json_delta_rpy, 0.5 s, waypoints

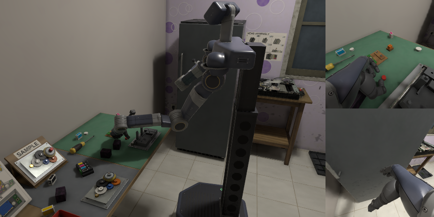R 180 -765 136, 40 -36 -85, -67 -75 0, 96, tips 15 -12 123, 21 106 124, 4 106 125, -13 107 122, -28 104 102. L 567 139 22, -23 -41 -88, -86 50 0, 12, tips 18 -28 106, 17 -66 108, 6 -43 74, -10 -40 66, -21 -39 59. Base. Camera 130 1273 733, 16 -90 -40, -98 -18 1

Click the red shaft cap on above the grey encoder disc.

{"right": {"position": {"x": -0.2, "y": 0.0, "z": 0.1}, "rotation": {"roll": 0.0, "pitch": 0.0, "yaw": 0.1}, "thumb": {"thumb_x": 0.0, "thumb_y": 0.1, "thumb_z": 0.0}}, "left": {"position": {"x": -6.8, "y": -11.1, "z": -18.8}, "grip": 0.14, "thumb": {"thumb_x": -0.3, "thumb_y": 0.4, "thumb_z": -0.1}, "index": {"index_x": -0.1, "index_y": 0.3, "index_z": -0.1}, "middle": {"middle_x": -0.1, "middle_y": -0.3, "middle_z": -0.3}, "ring": {"ring_x": -0.1, "ring_y": -0.4, "ring_z": -0.8}, "little": {"little_x": -0.5, "little_y": 0.1, "little_z": 0.2}}, "base": {"forward": 0.2, "left": -0.2, "turn_left": 0.0}}
